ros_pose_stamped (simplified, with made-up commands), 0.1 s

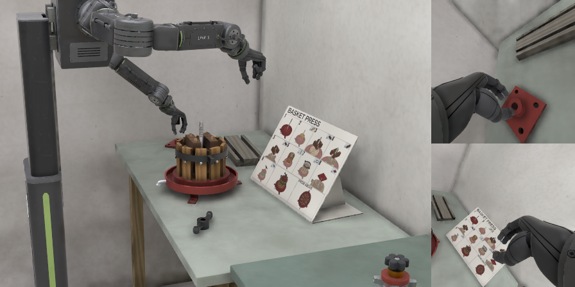R 492 -330 450, 19 19 -96, 89 39 25, 23, tips 12 21 105, 20 57 105, 6 57 105, -8 34 55, -18 32 50. L 476 440 64, 0 0 -100, -88 -47 0, 25, tips 13 -21 105, 20 -58 105, 5 -58 105, -9 -33 55, -18 -33 50. Base. Camera -207 -2072 847, 30 90 -31, 95 -32 1
right_pose: {position: {x: 0.4925, y: -0.3305, z: 0.4496}, orientation: {x: 0.538, y: 0.832, z: 0.134, w: 0.030}}
right_gripper: {position: 0.0231}
right_thumb: {thumb_x: 0.0121, thumb_y: 0.0213, thumb_z: 0.1046}
right_index: {index_x: 0.0198, index_y: 0.0572, index_z: 0.1055}
right_middle: {middle_x: 0.0057, middle_y: 0.0568, middle_z: 0.1054}
right_ring: {ring_x: -0.0080, ring_y: 0.0339, ring_z: 0.0550}
right_little: {little_x: -0.0176, little_y: 0.0324, little_z: 0.0496}
left_pose: {position: {x: 0.4762, y: 0.4398, z: 0.0641}, orientation: {x: 0.857, y: -0.515, z: -0.001, w: 0.000}}
left_gripper: {position: 0.0246}
left_thumb: {thumb_x: 0.0127, thumb_y: -0.0206, thumb_z: 0.1047}
left_index: {index_x: 0.0202, index_y: -0.0577, index_z: 0.1054}
left_middle: {middle_x: 0.0052, middle_y: -0.0578, middle_z: 0.1053}
left_ring: {ring_x: -0.0085, ring_y: -0.0334, ring_z: 0.0554}
left_little: {little_x: -0.0183, little_y: -0.0330, little_z: 0.0499}
base: {forward: 0.0000, left: 0.0000, turn_left: 0.000}

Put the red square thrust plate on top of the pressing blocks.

right_thumb: {thumb_x: 0.0123, thumb_y: 0.0212, thumb_z: 0.1046}
right_index: {index_x: 0.0198, index_y: 0.0566, index_z: 0.1055}
right_ring: {ring_x: -0.0080, ring_y: 0.0339, ring_z: 0.0551}
right_little: {little_x: -0.0174, little_y: 0.0324, little_z: 0.0496}
left_pose: {position: {x: 0.4761, y: 0.4401, z: 0.0636}, orientation: {x: 0.857, y: -0.515, z: -0.001, w: 0.000}}
left_gripper: {position: 0.0473}
left_thumb: {thumb_x: 0.0127, thumb_y: -0.0076, thumb_z: 0.1047}
left_index: {index_x: 0.0202, index_y: -0.0707, index_z: 0.1054}
left_middle: {middle_x: 0.0052, middle_y: -0.0708, middle_z: 0.1053}
left_ring: {ring_x: -0.0085, ring_y: -0.0334, ring_z: 0.0556}
left_little: {little_x: -0.0182, little_y: -0.0330, little_z: 0.0499}
base: {forward: -0.0001, left: 0.0000, turn_left: -0.001}
